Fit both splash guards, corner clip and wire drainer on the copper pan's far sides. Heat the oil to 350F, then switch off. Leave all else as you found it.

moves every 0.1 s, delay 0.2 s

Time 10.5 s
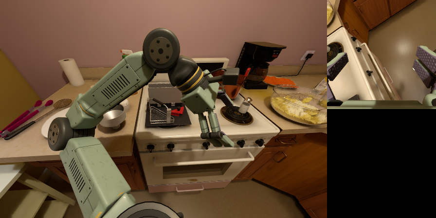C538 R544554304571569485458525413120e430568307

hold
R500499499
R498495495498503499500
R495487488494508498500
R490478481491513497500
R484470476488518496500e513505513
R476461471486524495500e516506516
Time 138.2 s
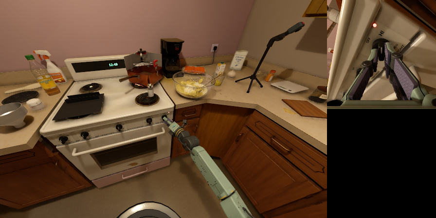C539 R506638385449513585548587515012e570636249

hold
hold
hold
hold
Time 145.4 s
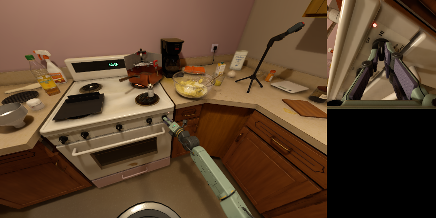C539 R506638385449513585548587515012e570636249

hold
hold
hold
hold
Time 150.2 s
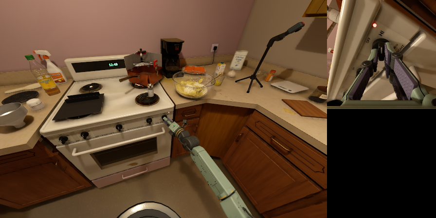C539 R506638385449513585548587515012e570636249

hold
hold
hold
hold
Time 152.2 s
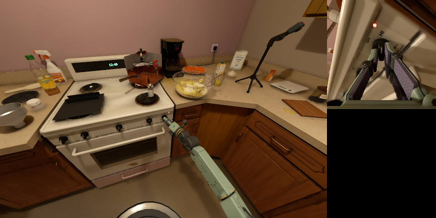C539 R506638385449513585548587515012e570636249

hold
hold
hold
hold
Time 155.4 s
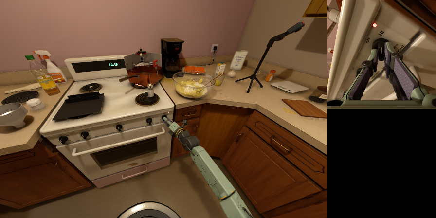C539 R506638385449513585548587515012e570636249

hold
hold
hold
hold
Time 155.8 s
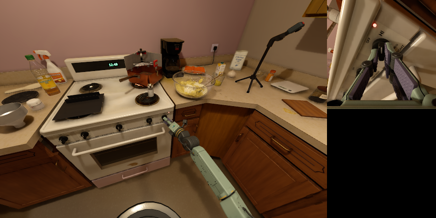C539 R506638385449513585548587515012e570636249

hold
hold
hold
hold
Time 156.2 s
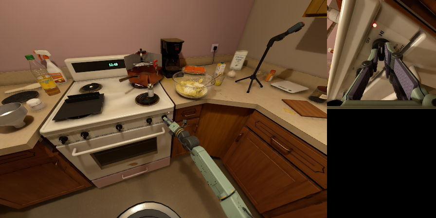C539 R506638385449513585548587515012e570636249

hold
hold
hold
hold
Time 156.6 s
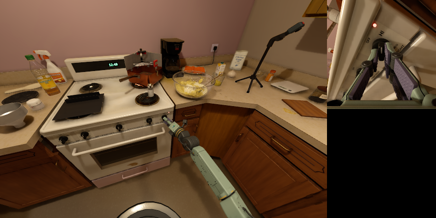C539 R506638385449513585548587515012e570636249

hold
hold
hold
hold
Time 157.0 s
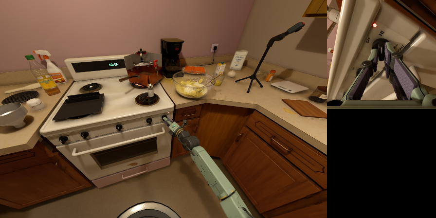C539 R506638385449513585548587515012e570636249

hold
hold
hold
hold
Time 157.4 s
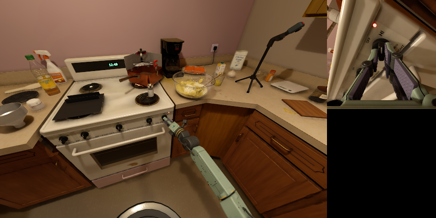C539 R506638385449513585548587515012e570636249

hold
hold
hold
hold
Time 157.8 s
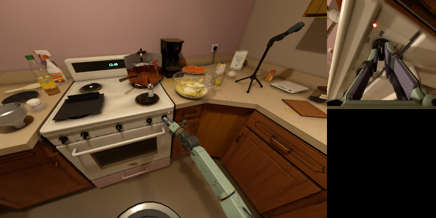C539 R506638385449513585548587515012e570636249

hold
hold
hold
hold
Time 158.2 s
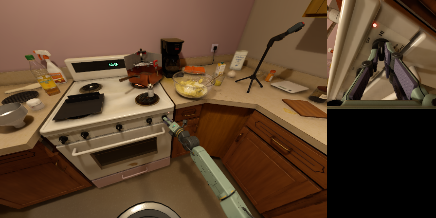C539 R506638385449513585548587515012e570636249

hold
hold
hold
hold
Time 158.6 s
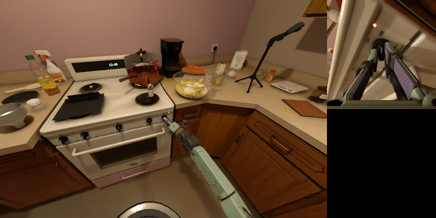C539 R506638385449513585548587515012e570636249

hold
hold
hold
hold
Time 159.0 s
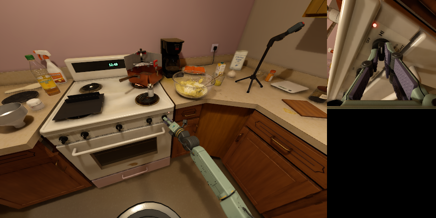C539 R506638385449513585548587515012e570636249

hold
hold
hold
hold
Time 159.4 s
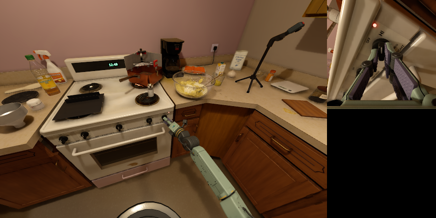C539 R506638385449513585548587515012e570636249

hold
hold
hold
hold
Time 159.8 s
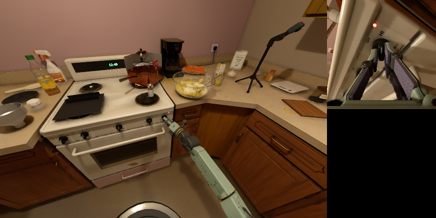C539 R506638385449513585548587515012e570636249

hold
hold
hold
hold
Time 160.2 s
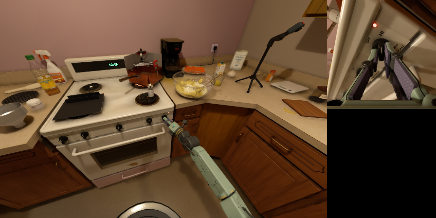C539 R506638385449513585548587515012e570636249

hold
hold
hold
hold
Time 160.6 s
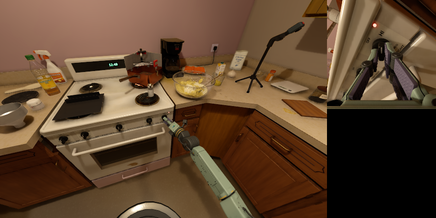C539 R506638385449513585548587515012e570636249

hold
hold
hold
hold
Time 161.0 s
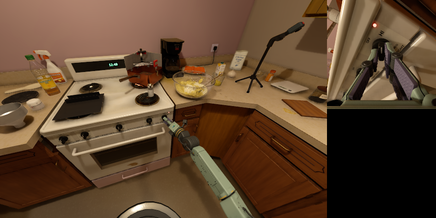C539 R506638385449513585548587515012e570636249

hold
hold
hold
hold
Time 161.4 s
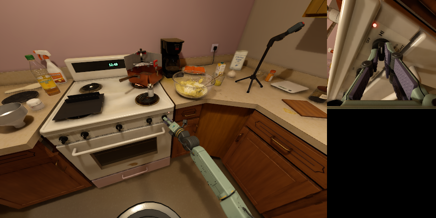C539 R506638385449513585548587515012e570636249

hold
hold
hold
hold
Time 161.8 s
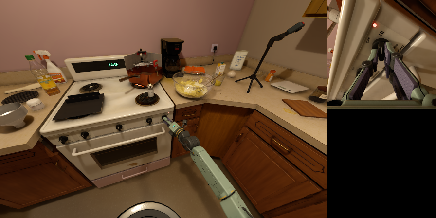C539 R506638385449513585548587515012e570636249

hold
hold
hold
hold
